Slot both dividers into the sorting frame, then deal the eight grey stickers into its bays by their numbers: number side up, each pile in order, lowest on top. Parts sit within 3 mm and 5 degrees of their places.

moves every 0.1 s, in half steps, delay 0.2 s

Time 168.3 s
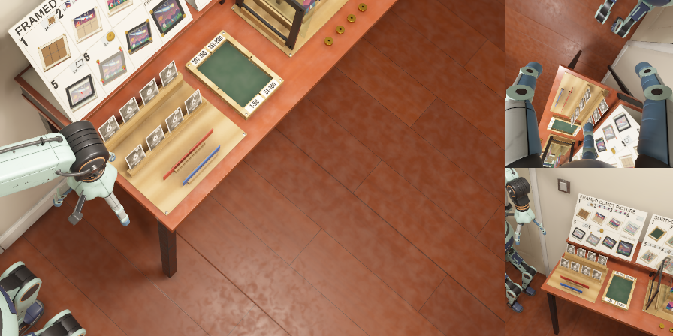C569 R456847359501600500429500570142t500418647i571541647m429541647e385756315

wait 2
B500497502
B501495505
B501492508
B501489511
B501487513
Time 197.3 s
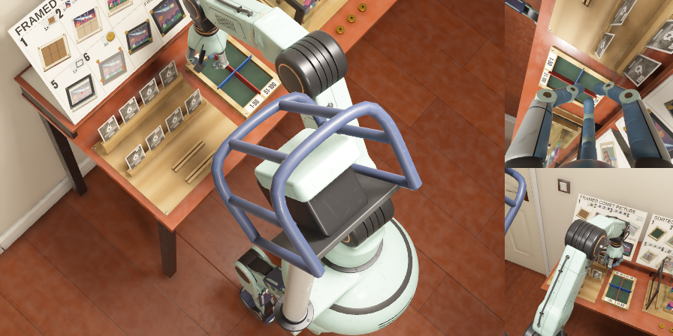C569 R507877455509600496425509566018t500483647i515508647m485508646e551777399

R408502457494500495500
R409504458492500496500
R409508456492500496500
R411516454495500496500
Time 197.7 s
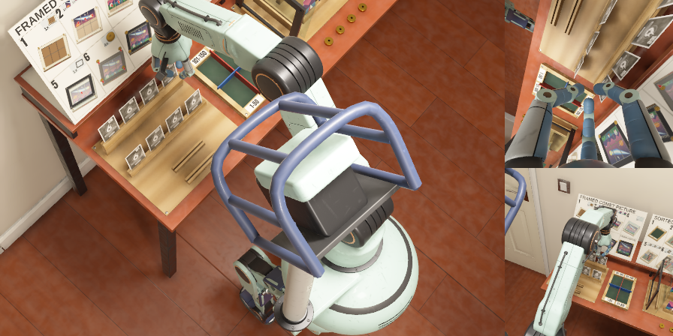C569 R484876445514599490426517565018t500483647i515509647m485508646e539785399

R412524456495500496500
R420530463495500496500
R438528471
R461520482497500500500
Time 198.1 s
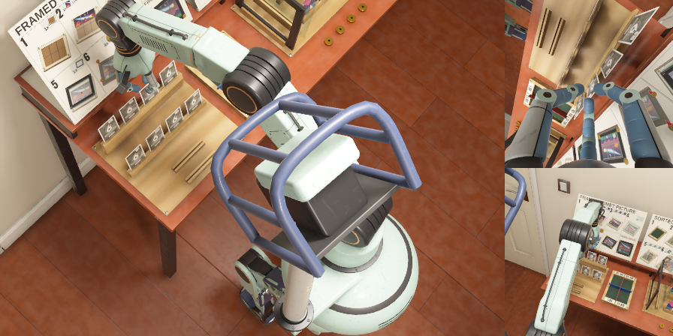C569 R468880436517598487426521564018t500483647i515509647m485508646e526798399

R481512492
R492506496
hold
hold
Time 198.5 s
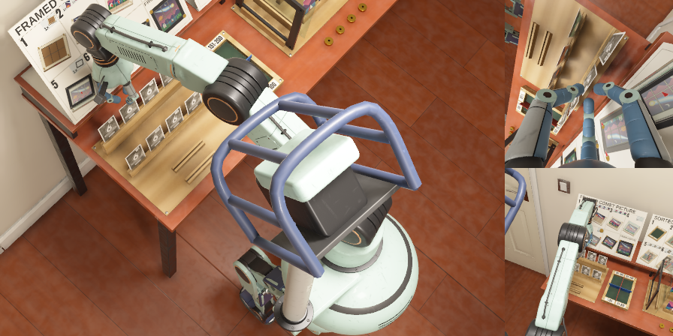C569 R460884433518597485427523564018t500483647i515509647m485508646e522804399

R504516499
R508532497t500505500i495497500m504498500
R506536495501502502500
R505528496t500505500i495497500m504498500
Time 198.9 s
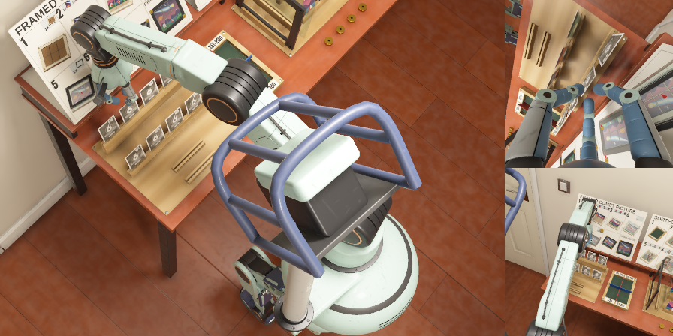C569 R461887432517597485427523564016t500484647i514508647m486508646e522804399

R503514498t500505500i495497500m504497500
R502504499t500505500i495497500m504497500
Rt500505500i495497500m504497500
Rt500502499i497498498m502499499
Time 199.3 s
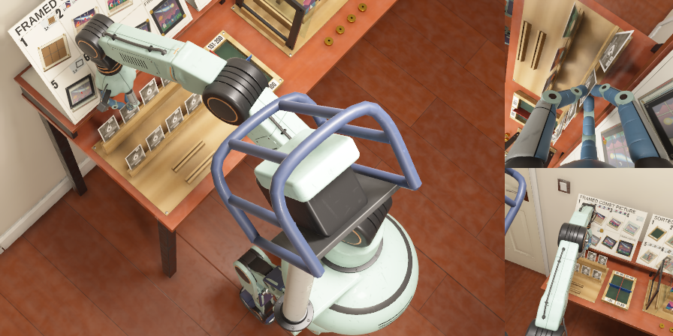C569 R461891432517598485427522565004t500491647i508505647m491505647e522803399

Rt500505497i494496496m506496496
R498498501t500508495i491493493m509494493
R495480504t500509495i490493493m510494493
R494462505
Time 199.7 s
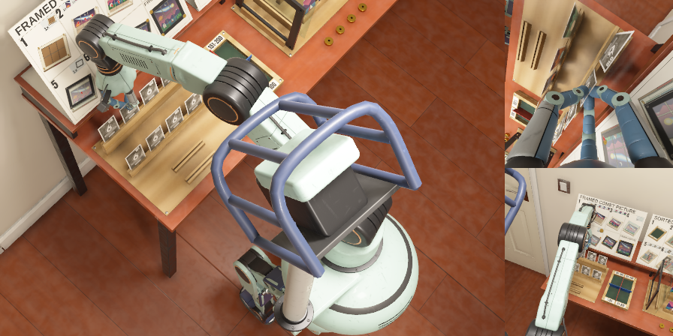C569 R461891432517598485427522565000t500492647i506504647m493505646e522803399

R494460505i491493494
R495470504
R497486502
R498496501
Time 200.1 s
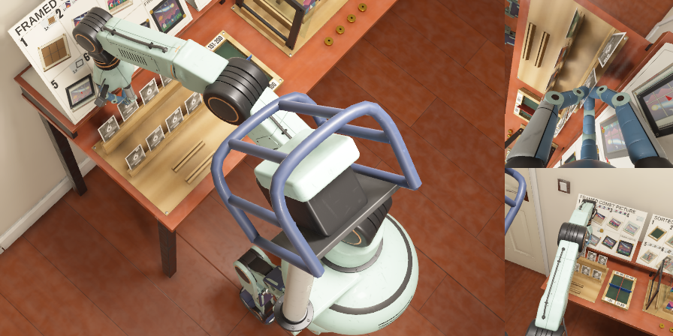C569 R460884432517598485427522565000t500492646i506504646m493505645e523803399

hold
hold
R526496498
R554492499
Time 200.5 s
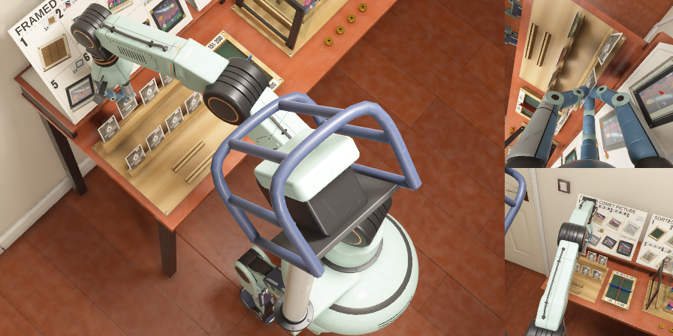C569 R460883433517598485427522565000t500492646i506504646m493505645e523803399

R578490521501500502500
R588494547502500503500
R590498563504500505500
R588500567504500505500i492492494
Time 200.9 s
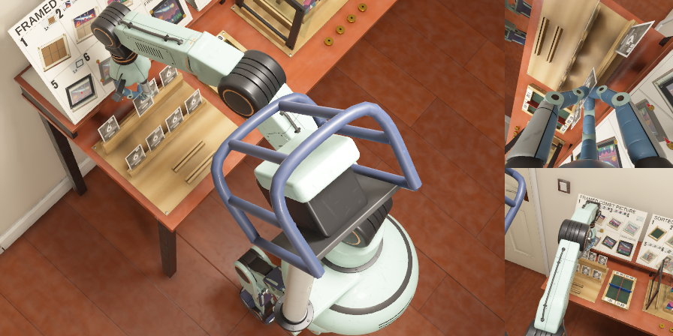C569 R477881439515598487427520565000t500492646i506504646m493505645e532791399

R588500567502502503500
R588500567502502503500
R586504565504500505500
R586506565505500504500
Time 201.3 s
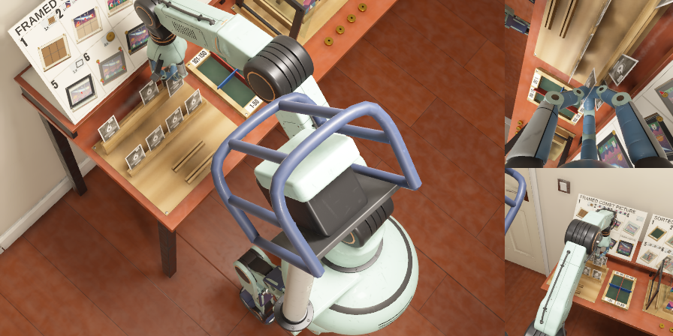C569 R494882452512599488427517566000t500492646i506504646m494504645e543785403

R588510564505502504500
R588512561
R592518559502500503500
R589522556504500505500
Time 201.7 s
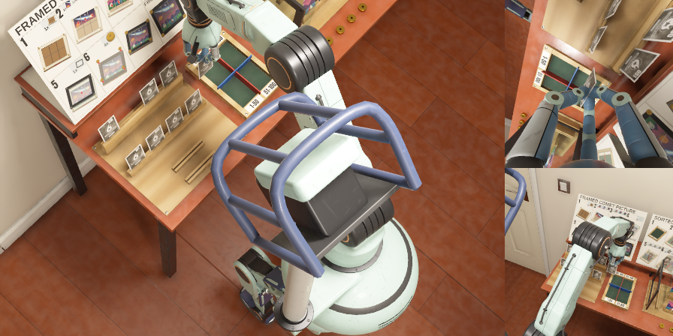C569 R515884467508599491426512567000t500492646i506504646m494504645e552783408

R580530550
R564536539504500502500
R538546524
R518550511
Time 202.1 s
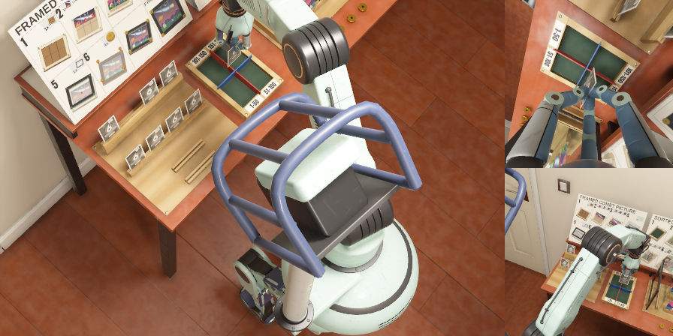C569 R531891477505600493426509567000t500492646i506504646m494504645e559784413

R505548504
R500536500i493492494
R499520498
R500506500
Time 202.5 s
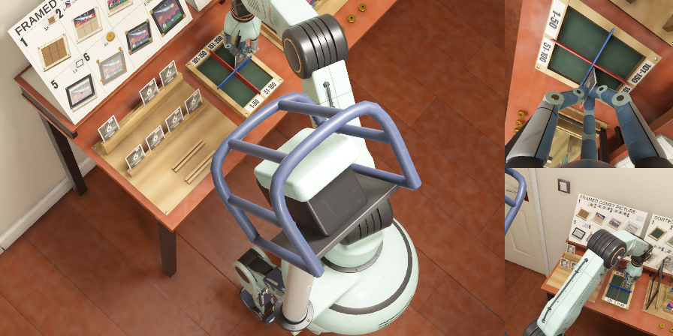C569 R532900478506600493426509567000t500492646i506504646m494504645e558788417

hold
hold
R502502499502504499500
R502504499502506499500
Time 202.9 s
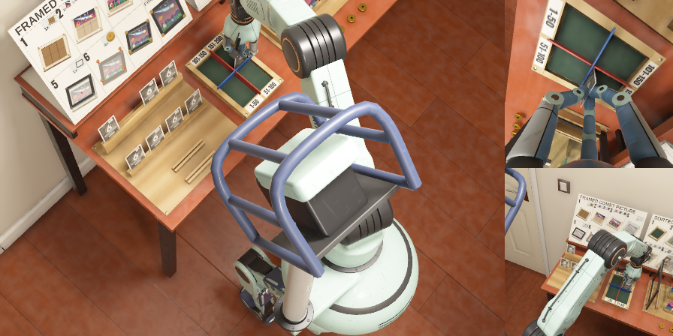C569 R533901478506600493426509567000t500492646i506504646m494504645e558788417

hold
R500502500500502500500t499507496i495494496m506496496
R500502500t500502499i498498499m502499499
Rt500499500i501500500m499501500
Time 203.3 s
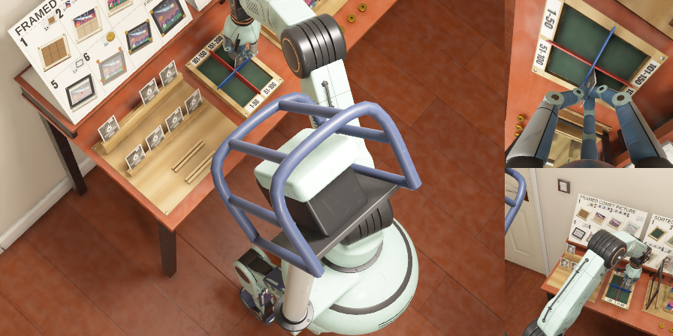C569 R533901477506600494428509569000t500492646i506504646m494505645e558788417

Rt500497500i503501500m497501500
Rt500495500i504502500m496502500
Rt500492500i508504500m495502501
Rt500494500m495502501
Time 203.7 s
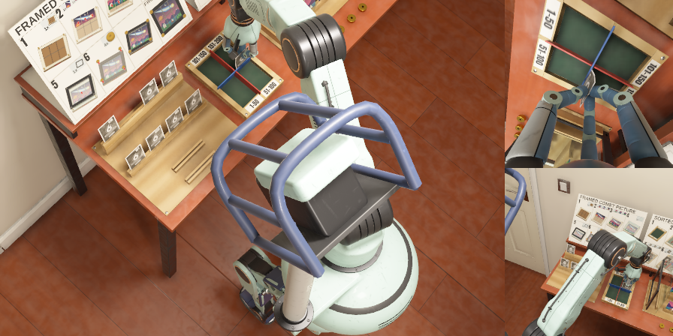C569 R533901477506600494428509569005t500488647i509505646m491506645e558788417

Rt500497500i504502500
Rm497501500
Rm498501500
hold
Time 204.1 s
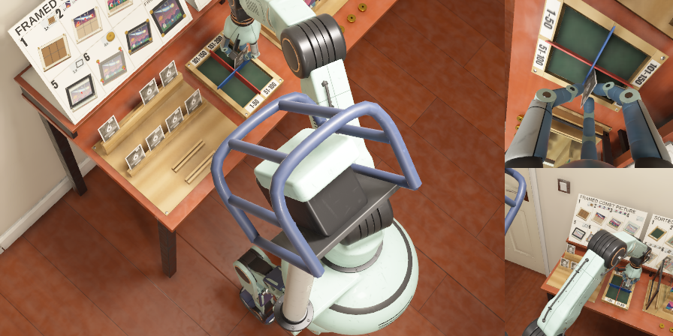C569 R533901477506600494428509569018t500483647i514508646m486508646e558788417

hold
R482508516489496488500
R464514532480494477500
R459522536478494474500
R464524532480494477500
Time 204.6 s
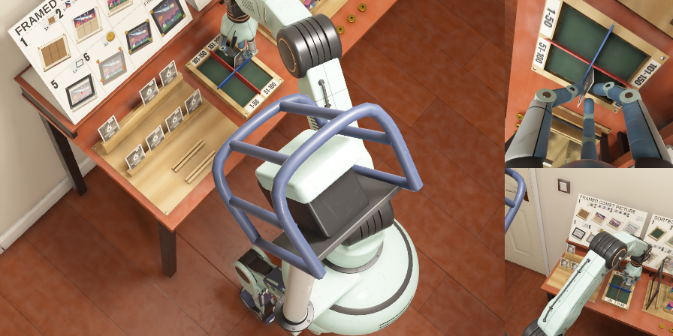C569 R529903481514598487428519567018t500483647i514508646m485509646e554797422

R469532526489496486500
R468538527498498497500
R458528537510500510500
R451508542518500521500
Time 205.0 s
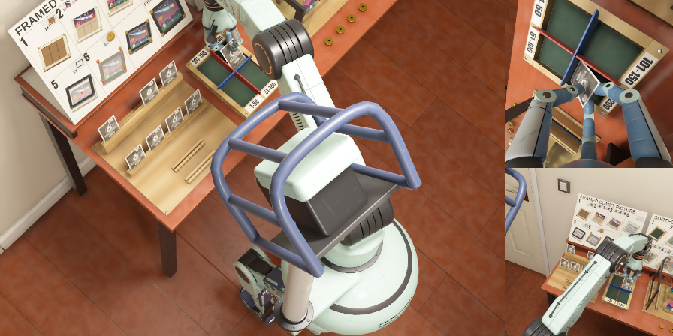C569 R522909487525594478429533562018t500483647i514508646m485509646e546817430

R471478524515500516500
R497456502
R510458490
R512472489
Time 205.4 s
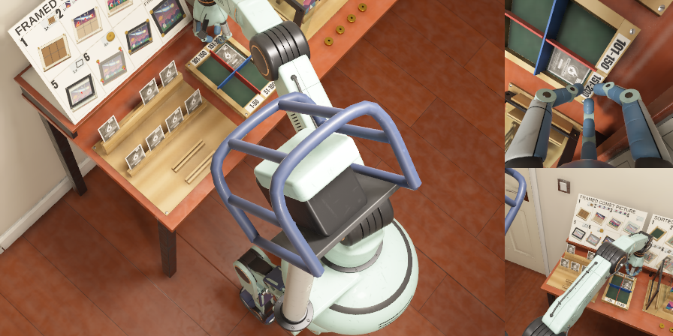C569 R517905492515598487427520565018t500483647i514508646m485509646e547814429

R508486494
hold
R502500499
hold
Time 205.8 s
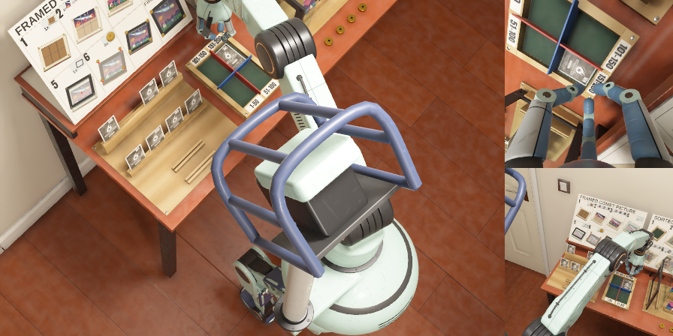C569 R518902491515598487426520565018t500483647i514508646m485509646e548810428

hold
R487486480
R472472456
R458458434
R452454423
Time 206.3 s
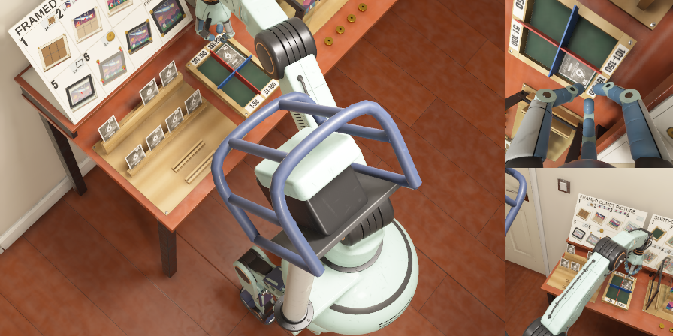C569 R514898484515598487427520565018t500483647i514508646m485509646e547805425

R450454417
R448460414497500500500
R446468411
R444474409
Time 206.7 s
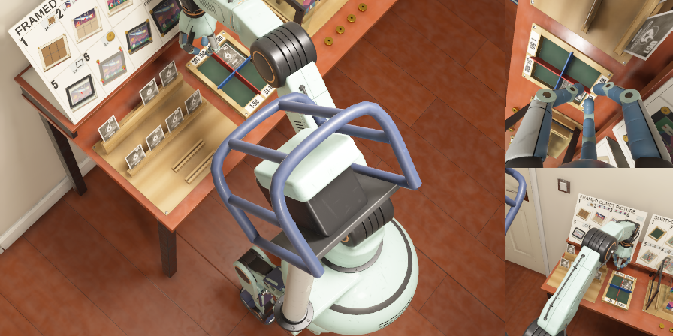C569 R503889466515598487426520565018t500483647i514508646m485509646e544794414

R444482409499500498500
R443490408
R442496409497500500500
R443500410
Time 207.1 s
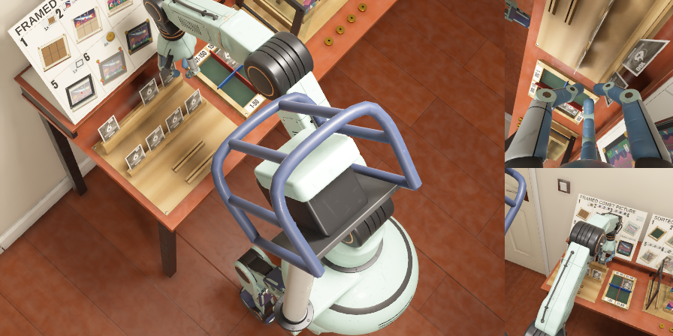C569 R491886446516598487426521565018t500483647i514508646m485509646e540788404

R443504408497500500500
R444508409
R443512408
R446518411
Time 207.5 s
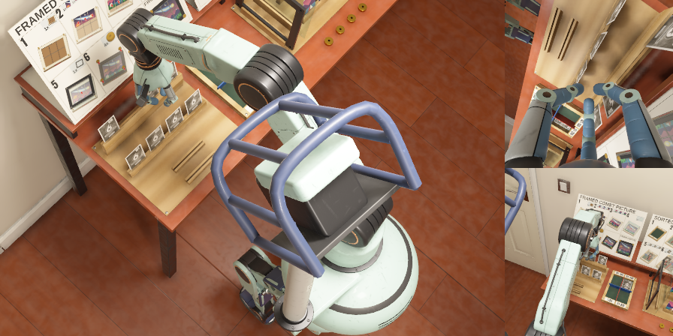C569 R478887426516598486426522564018t500483647i514508646m485509646e535787396

R448524414
R451526422
R462522439499500498500
R476514461
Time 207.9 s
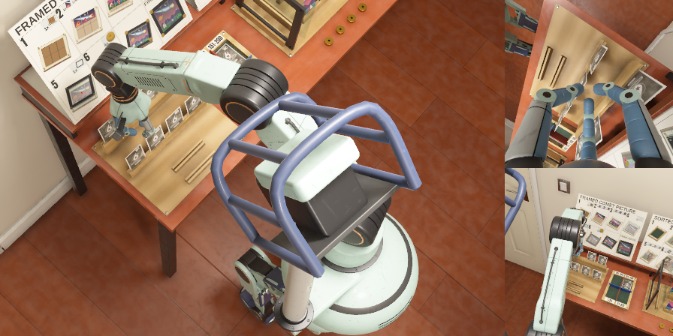C569 R468891410517598486427522564018t500483647i514508646m485509646e528789389

R490506483498500501500
hold
hold
hold
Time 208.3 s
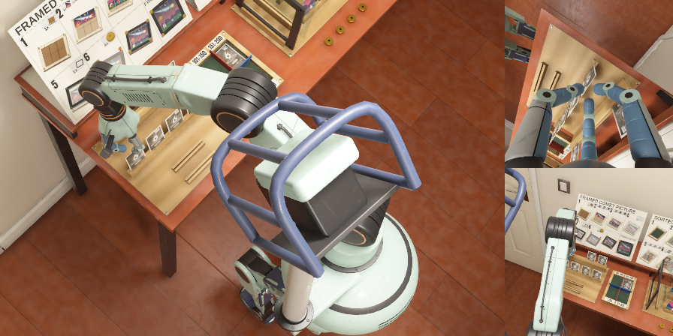C569 R465893405517597485427522564018t500483647i514508646m485509646e526791387

R503518498
R506534495t500505500i496498500m503498500
R506538495
R505528496t500505500m504498500
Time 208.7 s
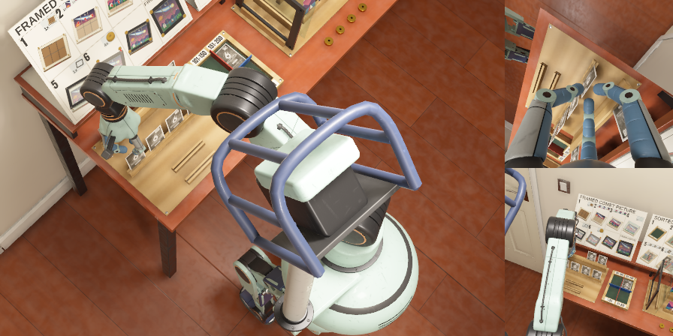C569 R466897404517597485427523564017t500484647i514508646m486508646e525792387

R503516498t500505500i496498500m504498500
Rt500505500i496498500m504498500
Rt500505500i496498500m504498500
Rt500501500i496497500m504497500
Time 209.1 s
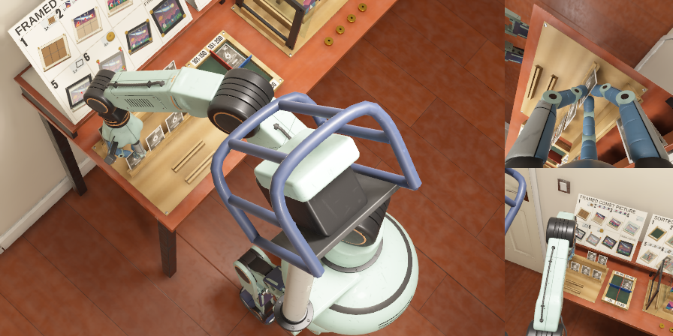C569 R466901404517597485427522564005t500491647i509506647m490506647e524793388

Rt500503498i497498498m502498498
R498498501t500506497i494496496m506496496
R495480504t500510494i491494493m509494493
R494462505
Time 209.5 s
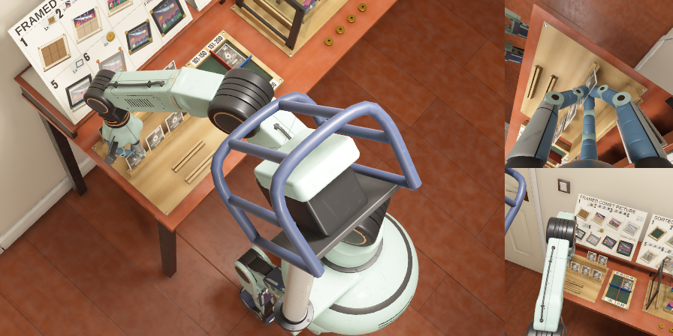C569 R466900404517597485427523564000t500492647i506505646m493505646e524793388

R494460505t500509495i492493494m508494495
R495470504i492493495
R497484502
R498494501
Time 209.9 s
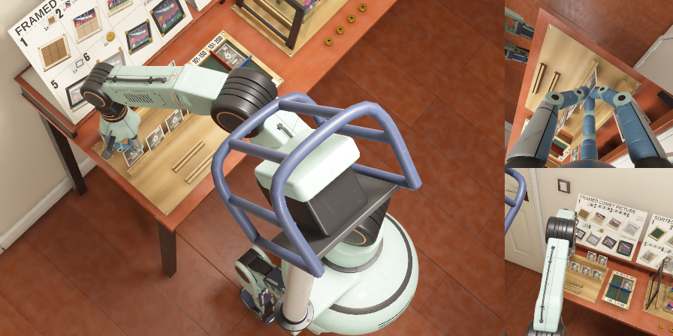C569 R465893405517598485426522564000t500493646i506505645m493505645e526791387

hold
hold
R523496500
R549492506
R564490529501502502500
